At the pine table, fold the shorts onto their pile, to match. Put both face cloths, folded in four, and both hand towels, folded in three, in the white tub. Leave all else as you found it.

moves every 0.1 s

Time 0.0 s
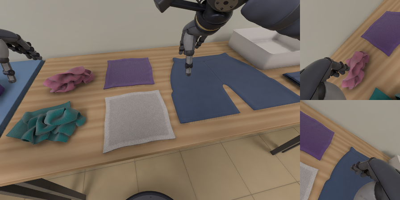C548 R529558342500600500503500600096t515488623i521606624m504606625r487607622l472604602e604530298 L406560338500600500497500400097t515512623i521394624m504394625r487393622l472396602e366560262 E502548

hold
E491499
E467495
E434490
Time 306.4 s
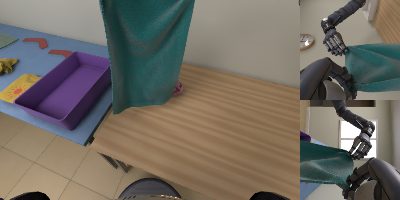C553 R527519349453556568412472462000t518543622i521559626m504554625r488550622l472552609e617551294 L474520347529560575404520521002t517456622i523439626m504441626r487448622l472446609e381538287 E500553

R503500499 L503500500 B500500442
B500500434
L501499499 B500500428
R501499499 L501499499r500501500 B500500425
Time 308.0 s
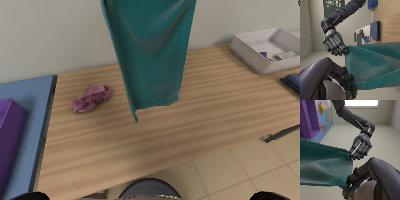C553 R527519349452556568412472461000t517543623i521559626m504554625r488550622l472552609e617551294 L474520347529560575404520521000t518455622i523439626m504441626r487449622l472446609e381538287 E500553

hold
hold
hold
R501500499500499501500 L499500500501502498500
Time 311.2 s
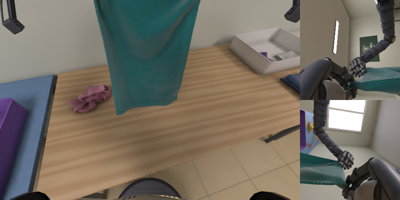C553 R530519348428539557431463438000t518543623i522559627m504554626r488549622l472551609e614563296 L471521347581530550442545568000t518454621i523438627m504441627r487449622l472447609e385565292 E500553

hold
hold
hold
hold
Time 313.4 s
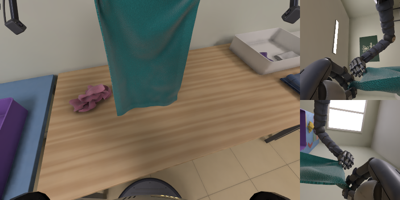C553 R530520349428539557431463438000t518543623i522559627m504554626r488549622l472551609e614564296 L471521348581530550442545568000t518454621i523438627m504441627r487449622l472447609e385565293 E500553

R499519517e498508500 L500520518
R500523518 L500524520
R500525514 L500524516
R500523510500501500500 L500523512
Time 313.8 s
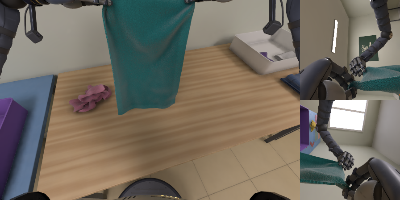C553 R529531356428539557431463438000t518543623i522559627m504554625r488549622l472551609e612568296 L471532356581530550442545568000t518454621i523438627m504441627r487449622l472447609e388570294 E500553

R500522506 L499522508
R499522503 L500522505e499508496
R499522500 L500522501
R500521497 L500521497
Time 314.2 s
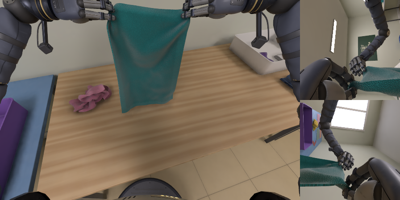C553 R529541358428539558430463439000t518543623i522559627m504554625r488549622l472551609e613574294 L471542358581530550442545567000t518454621i523438627m504441627r487449622l472447609e388575292 E500553

R500520489 L500520491
R500519482e513510482 L500519485
R500518478 L500518480500500501500
R501518477 L500518479
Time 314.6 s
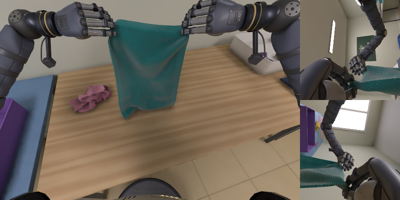C553 R529549350428539558430463439000t518543623i522559627m504554625r488549622l472551609e617579287 L471550351581531550441545567000t518454621i523438627m504441627r487449622l472447609e385580287 E500553

R500518478499500499500 L500518480499500500500
R500518480498500499500 L500518480e493514481
R500517480 L500517480498500500500e493513481
R500517479499500500500 L500517479498499501500
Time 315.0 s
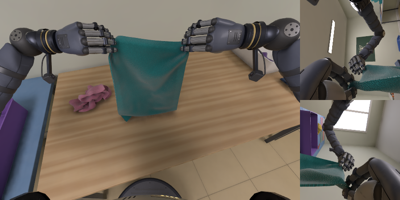C553 R529557341429541557430462440000t518543623i522559627m504554625r488549622l472551609e622582279 L471558342580532550441546566000t518454621i523438627m504441627r487449622l472447609e381585278 E500553

R500517479498500500500 L500516479
R500517479 L500516478499500501500
R500516479499500499500e512499478 L500517479498500500500
R500517479498501499500 L500517479498500500500e493506478
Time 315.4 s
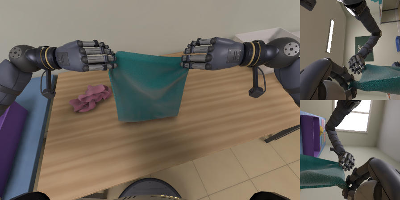C553 R529564332430543557429462441000t518543623i522559627m504554625r488549622l472551609e626584270 L471566333580533550440547564000t518454621i523438627m504441627r487449622l472447609e377587269 E500553

R500517479 L500517479498500501500m501511495e496510479
R500517480498500500500 L500517479
R500517480 L500517480498499500500
R500517480498500500500 L500518480
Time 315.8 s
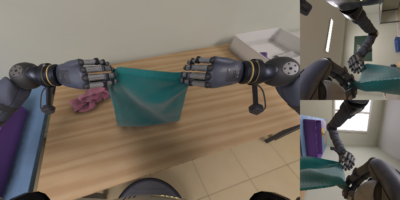C553 R529572323430544556429460442000t518543623i522559627m504554625r488549622l472551609e630583260 L471573324579535550439548562000t518454621i523438627m504441627r487449622l472447609e374589259 E500553

R499517480 L501517479498500500500e496504478
R499517480499501499500 L501517480e499508479
R500518480498501499500 L500517480499500501500e499507478
R500517481 L500517480498500501500e497501478
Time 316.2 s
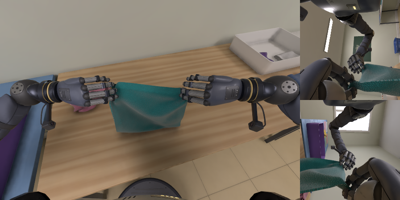C553 R529580315431546556428459444000t518543623i522559627m504554625r488549622l472551609e634581251 L471581316578537550438549561000t518454621i523438627m504441627r487449622l472447609e373592249 E500553

R500513485 L500513484
R500509490499500499500 L500509489
R500505496 L500505495
hold
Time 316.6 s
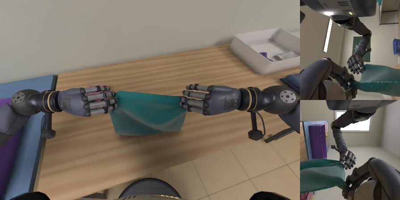C553 R529583311431547556427459445000t518543623i522559627m504554625r488549622l472551609e635580246 L471585311578537550438549561000t518454621i523438627m504441627r487449622l472447609e373592244 E500553

R500500500
hold
L500500500500499500500
hold
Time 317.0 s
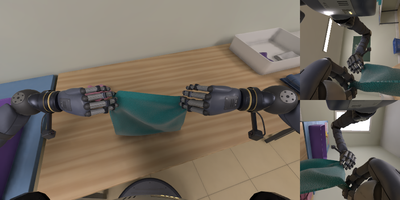C553 R529583311431547555427459445000t518543623i522559627m504554625r488549622l472551609e635580246 L471585312578537550437549560000t518454621i523438627m504441627r487449622l472447609e372592244 E500553

hold
hold
hold
hold
hold
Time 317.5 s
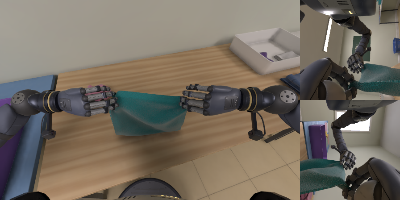C553 R529583311431547555427459445000t518543623i522559627m504554625r488549622l472551609e635580246 L471585312578537550437549560000t518454621i523438627m504441627r487449622l472447609e372592244 E500553

hold
hold
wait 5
R500493503501500501500 L500493503500501500500
R501486506 L500486507501501499500
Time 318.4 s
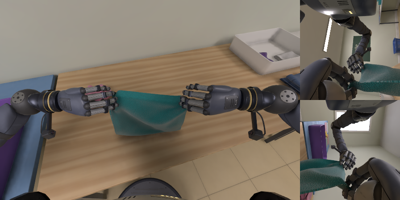C553 R529582312431546556428459445000t518543623i522559627m504554625r488549622l472551609e635580247 L471584312578537550438549561000t518454621i524438627m504441627r487449622l472447609e372592245 E500553

R501479511501499500500e500498513 L500480511501501498500
R501474514502499500500e499496518 L499475514501502498500
R500472515 L499473516502503498500
R500472516502500501500 L500474517502502498500e505498526
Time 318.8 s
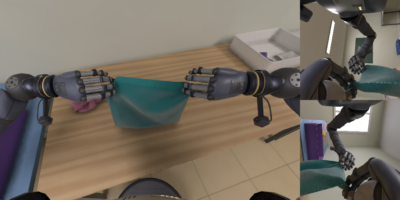C553 R529573316430545556428460443000t518543623i522559627m504554625r488549622l472551609e634579254 L471575317580535549440550563000t518454621i524438627m504441627r487449622l472447609e374592253 E500553

R501473517502499501500 L500475518502502498500
R501474517502499501500 L499476519502502498500
R500474518502500501500 L499476520502502498500
R500474519502500501500 L500476521502502498500
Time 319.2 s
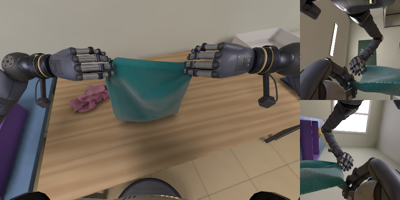C553 R529561323429543556429461441000t518543623i522559627m504554625r488549622l472551609e630580264 L471564325583531547444549566000t518454621i524438627m504441627r487449622l472447609e377591265 E500553

R500474520 L499476522502503498500
R500474521502499500500e490493526 L499477523502503498500e512493529
R500475522 L500477524502502498500
R500477523502500501500 L500479525502502498500
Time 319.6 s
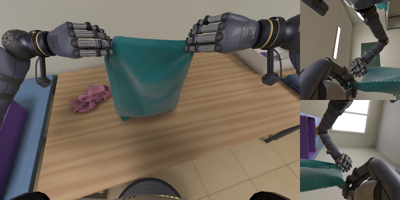C553 R529549334429541557430462439000t518543623i522559627m504554625r488549622l472551609e626578276 L471552336586527544448549570000t518454621i524438627m504441627r487449622l472447609e383589277 E500553

R500481524502500501500 L499482526501502498500i496521492
R501484525 L499485527501502498500
R500487525501500500500 L500489527501502499500
R500490526 L500491528e514489522
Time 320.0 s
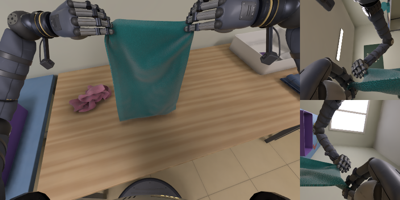C553 R529541345428539557431463438000t518543623i522559627m504554626r488549622l472551609e620576286 L471546347588524541452549573000t517454621i520438627m504442626r487449622l472447609e391587289 E500553

R500491527 L499491529t502478489i500522492e513486521
R500492528 L499491529500500499500e515487521
R500493529 L499493530
R500494530e485490518 L500494531
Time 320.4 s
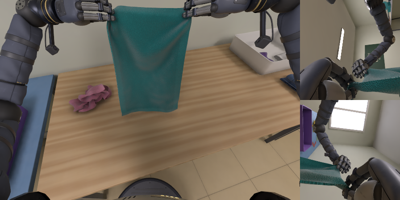C553 R529538357428539557431463438000t518543623i522559627m504554626r488549622l472551609e613573294 L471542360588523541453549573000t517454622i521438627m504442626r487449622l472447609e397581298 E500553

R500495531e485488517 L500495532501500500500
R501496531 L500496532r500501500
R500498525 L499498526500500500500
R500499517 L500499517
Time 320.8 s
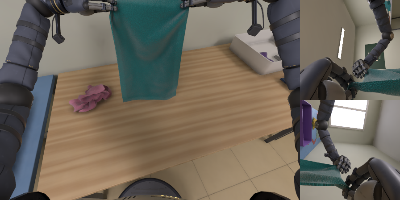C553 R529537370428539557431463438000t518543623i522559627m504554626r488549622l472551609e606569301 L471541373589523540454549574000t517454622i521438627m504442626r487449622l472447609e406574306 E500553

R500499508 L500499508
R500499501
hold
hold
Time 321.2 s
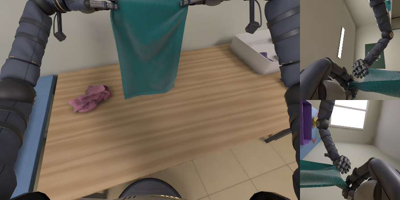C553 R529536372428539557431463438000t518543623i522559627m504554626r488549622l472551609e604569303 L471541376589523540454549574000t517454622i521438627m504442626r487449622l472447609e408572308 E500553

hold
hold
hold
hold
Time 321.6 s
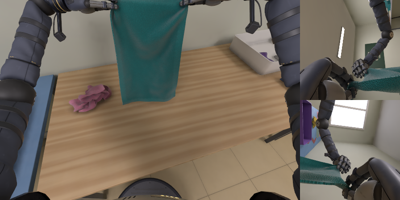C553 R529536372428539557431463438000t518543623i522559627m504554626r488549622l472551609e604569303 L471541376588523540453549574000t517454622i521438627m504442626r487449622l472447609e408573308 E500553

hold
hold
hold
hold
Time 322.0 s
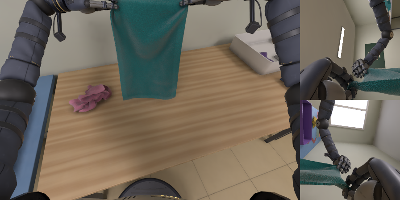C553 R529536372428539557431463438000t518543623i522559627m504554626r488549622l472551609e604569303 L471541376588523540453549574000t517454622i521438627m504442626r487449622l472447609e408573308 E500553

hold
hold
hold
hold
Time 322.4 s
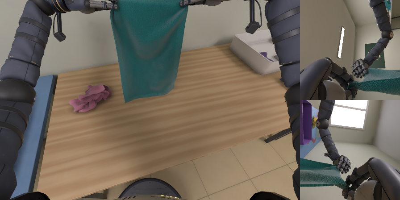C553 R529536372428539557431463438000t518543623i522559627m504554626r488549622l472551609e604569303 L471541376588523540453549574000t517454622i521438627m504442626r487449622l472447609e408573308 E500553

hold
hold
hold
hold
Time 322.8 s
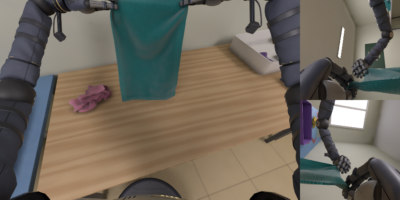C553 R529536372428539557431463438000t518543623i522559627m504554626r488549622l472551609e604569303 L471541376588523540453549574000t517454622i521438627m504442626r487449622l472447609e408573308 E500553

hold
hold
hold
hold
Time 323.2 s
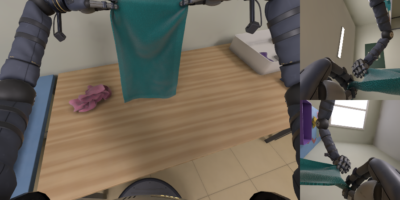C553 R529536372428539557431463438000t518543623i522559627m504554626r488549622l472551609e604569303 L471541376588523540453549574000t517454622i521438627m504442626r487449622l472447609e408573308 E500553

hold
hold
hold
hold
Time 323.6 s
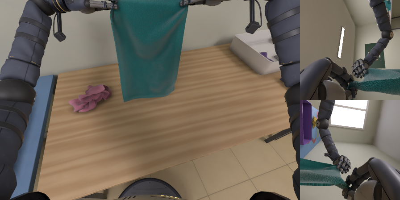C553 R529536372428539557431463438000t518543623i522559627m504554626r488549622l472551609e604569303 L471541376588523540453549574000t517454622i521438627m504442626r487449622l472447609e408573308 E500553

hold
hold
hold
hold
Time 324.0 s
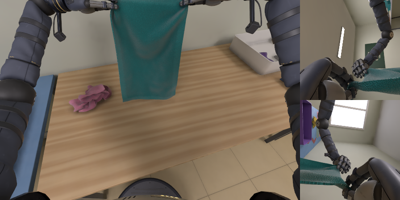C553 R529536372428539557431463438000t518543623i522559627m504554626r488549622l472551609e604569303 L471541376588523540453549574000t517454622i521438627m504442626r487449622l472447609e408573308 E500553

hold
hold
hold
hold
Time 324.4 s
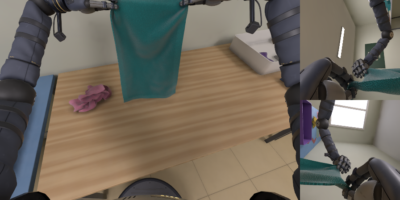C553 R529536372428539557431463438000t518543623i522559627m504554626r488549622l472551609e604569303 L471541376588523540453549574000t517454622i521438627m504442626r487449622l472447609e408573308 E500553

hold
hold
hold
hold
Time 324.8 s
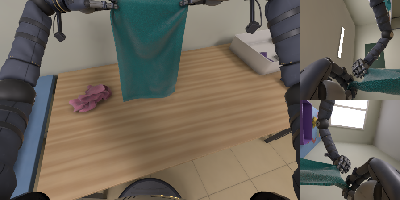C553 R529536372428539557431463438000t518543623i522559627m504554626r488549622l472551609e604569303 L471541376588523540453549574000t517454622i521438627m504442626r487449622l472447609e408573308 E500553

hold
hold
hold
hold
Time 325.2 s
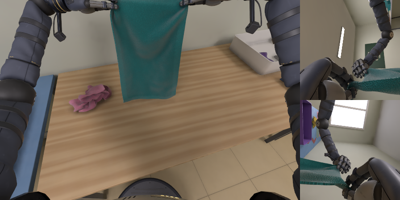C553 R529536372428539557431463438000t518543623i522559627m504554626r488549622l472551609e604569303 L471541376588523540453549574000t517454622i521438627m504442626r487449622l472447609e408573308 E500553

hold
hold
hold
hold
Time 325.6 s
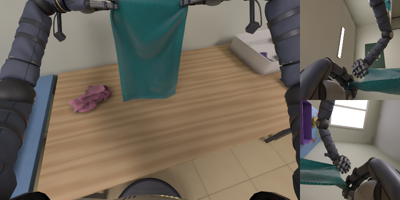C553 R529536372428539557431463438000t518543623i522559627m504554626r488549622l472551609e604569303 L471541376588523540453549574000t517454622i521438627m504442626r487449622l472447609e408573308 E500553

hold
hold
hold
L500501500500501500500
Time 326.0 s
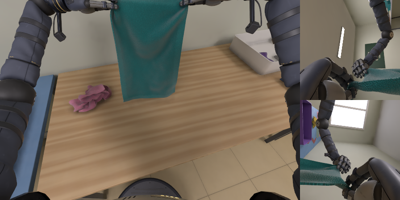C553 R529536372428539557431463438000t518543623i522559627m504554626r488549622l472551609e604569303 L471541376588523540453549574000t517454622i521438627m504442626r487449622l472447609e408573308 E500553

R500505498 L500506498
R500511495 L500511495
R501515491 L500516491
R500515488 L500516487500501500500
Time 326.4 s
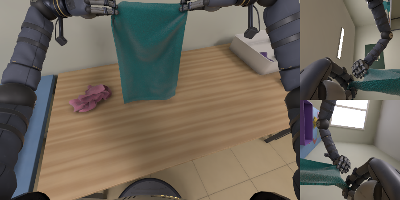C553 R529540370428539558430463438000t518543623i522559627m504554626r488549622l472551609e606572300 L471544374589523540454549574000t517454622i521438627m504442626r487449622l472447609e406576306 E500553

R500513483 L500513482e487515487
R500510479 L500509479e485514485
R500507476 L500508476e485514484
R500505475 L500506475e485514482
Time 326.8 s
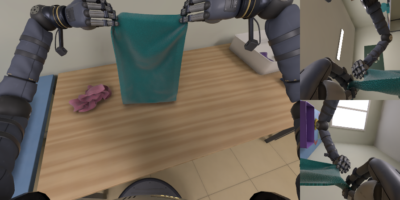C553 R529545363428539558430463439000t518543623i522559627m504554626r488549622l472551609e611576294 L471549366589523539454549574000t517454622i521438627m504442626r487449622l472447609e401582300 E500553

R500506475 L500506475e485512482
R500507476 L500507476
R500508477e514503483 L500508476500500500500
R501508477 L500508476
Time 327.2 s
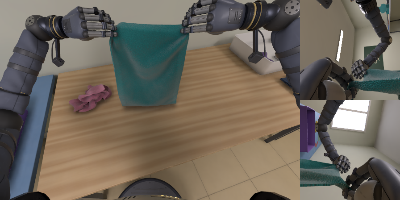C553 R529548351428539558430463439000t518543623i522559627m504554626r488549622l472551609e617579287 L471553355589523540454549574000t517454622i521438627m504442626r487449622l472447609e394588292 E500553

R501508477 L499507476500499500500
R500508478 L500508477
R499509479 L500509478500499501500
R500510479499500500500 L500510479499499501500e487504480
